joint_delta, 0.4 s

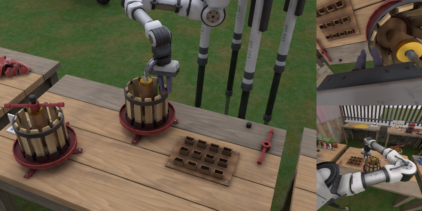R joints 44 99 -87 121 -76 82 48, 623 146 215, -5 11 -99, 48 -87 -12, 20. Torso joints 665. Base. Camera 1329 1016 1016, -48 -62 -62, -79 61 -1

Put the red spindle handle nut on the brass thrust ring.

R498502499498503504500537 B500500500
